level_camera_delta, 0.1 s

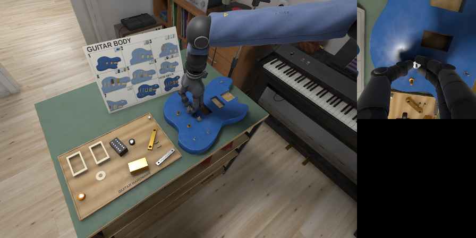R 84 634 541, 1 100 0, 67 0 -74, 5, tips 0 -19 176, 15 5 176, -15 13 179. Base. Camera 699, 4 81 59, 100 -5 0

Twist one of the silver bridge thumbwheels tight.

R500499500500500500497t500501500i500500501m500499500 B500500500
